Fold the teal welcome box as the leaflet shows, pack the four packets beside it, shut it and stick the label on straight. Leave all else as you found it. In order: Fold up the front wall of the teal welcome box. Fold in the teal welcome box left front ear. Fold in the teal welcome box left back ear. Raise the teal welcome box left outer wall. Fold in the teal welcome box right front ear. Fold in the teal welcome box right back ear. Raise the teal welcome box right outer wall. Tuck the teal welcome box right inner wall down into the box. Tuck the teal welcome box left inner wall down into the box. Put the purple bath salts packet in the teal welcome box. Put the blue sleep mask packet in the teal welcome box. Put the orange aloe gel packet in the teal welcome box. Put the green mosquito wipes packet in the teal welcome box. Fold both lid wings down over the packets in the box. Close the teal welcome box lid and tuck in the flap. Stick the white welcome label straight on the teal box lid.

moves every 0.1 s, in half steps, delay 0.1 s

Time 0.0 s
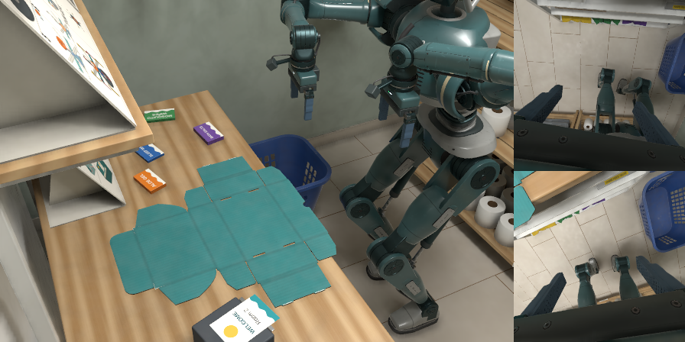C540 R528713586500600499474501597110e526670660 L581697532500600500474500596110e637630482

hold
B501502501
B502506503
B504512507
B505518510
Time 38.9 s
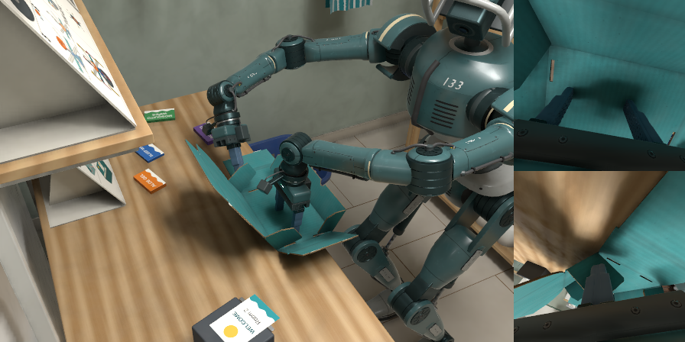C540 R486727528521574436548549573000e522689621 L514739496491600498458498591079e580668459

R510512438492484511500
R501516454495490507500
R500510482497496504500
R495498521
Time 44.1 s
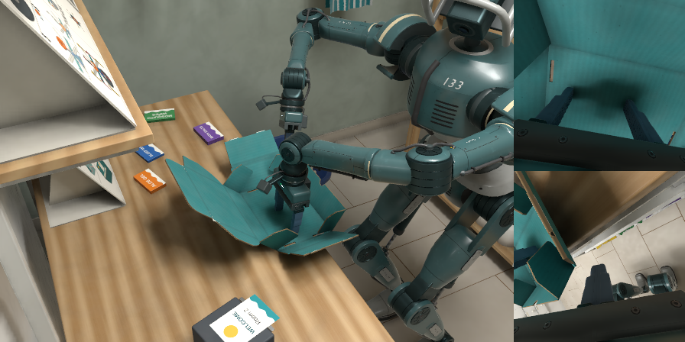C540 R517735556490585449489550586003e539683656 L514739496491600498458498591079e580668459

R474466541514496509540 L448514475
R473464543516496510540 L448512475
R473464543516496510532 L465510480
R473464543516494510500 L485506488
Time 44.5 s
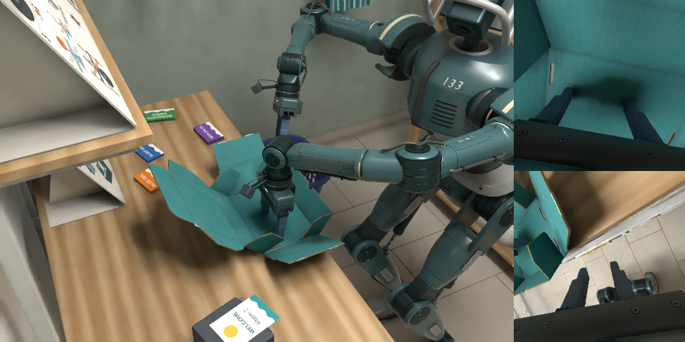C540 R511727565485589458483540590039e541680659 L504739492492600498459498591079e577671464

R462478543521490514500 L496468493
R446494540526484520500 L497416495496496500530
R440500536527482522500 L500398496497490499500
R440502532525482521500e485492485 L505412493499482498500
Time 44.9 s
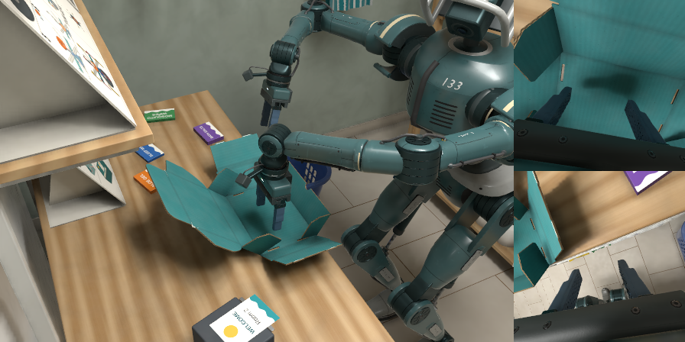C540 R502723574477593472470521593057e542678660 L503727491492600496457500590088e576667466

R440502523523484517500 L508440477501458497500
R439500514520488517500 L514460461503428496500
R440502498513492511500 L519478454504408495500
R443502478 L520488451503400494500
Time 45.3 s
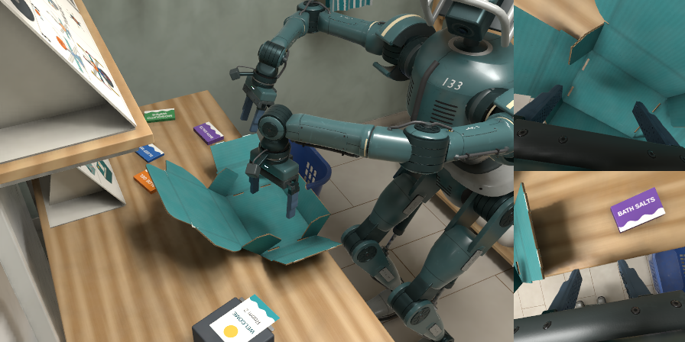C540 R488723578467593484459502591057e538677656 L505715485497600496424500565110e578659465

R442502467501500502500 L520494451503400494500
R441500465 L518496452502402495500e509492486
R443500464 L519496454502402495500
R445500468 L518494457503404494500
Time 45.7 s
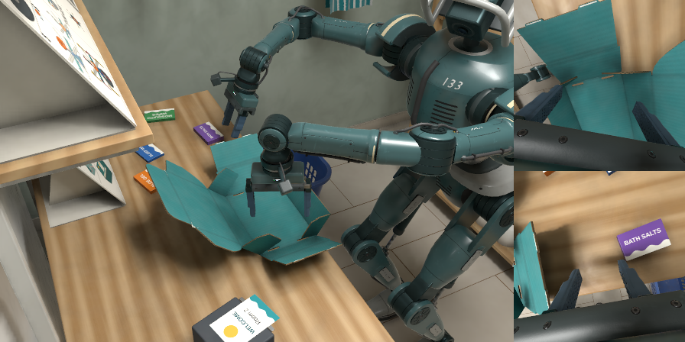C540 R475723571467593484458500591057e531677647 L510713475505600499400505494110e580658462

R464500478 L512496471503436496500
R486500491
L500498500500498500500
hold
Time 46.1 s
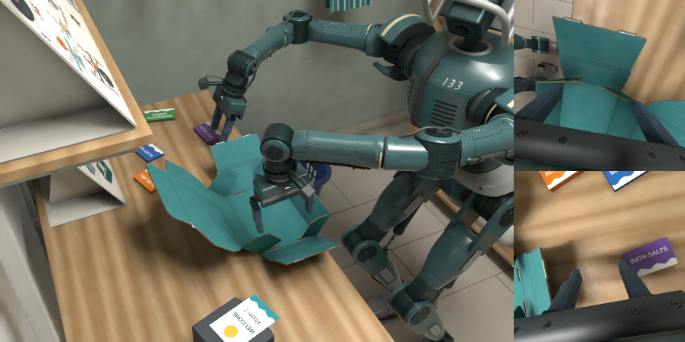C540 R469723568466593484458500591057e527677639 L512712469507600504410508458110e582658459

hold
hold
R501500502 L501502502
R503500501 L503500501
R503500501
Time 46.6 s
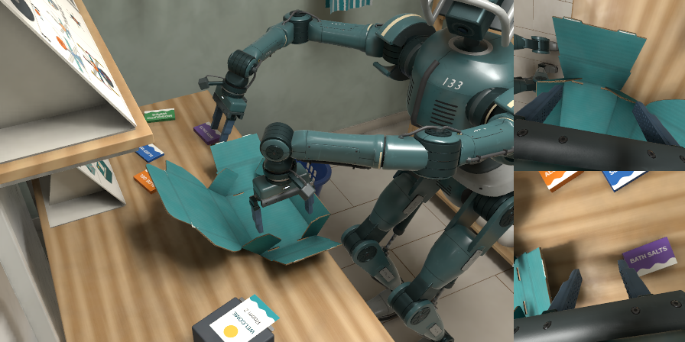C540 R469723568466593484458500591057e527677640 L512712470507600504410508458110e582658459

L500500500
hold
hold
R504498495 L505516504
R509498491 L510532506
